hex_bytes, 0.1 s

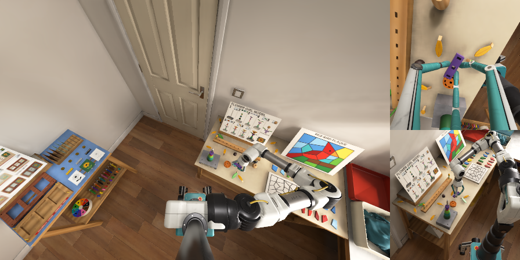R 350 1101 277, 0 100 0, -62 0 -78, 22, tips 0 -20 199, 12 11 198, -12 11 198. Base. Camera 1155, -1 87 49, 100 1 0

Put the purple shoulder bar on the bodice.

75183A6DA8118147C3F4F800800800800800800800800800800800800
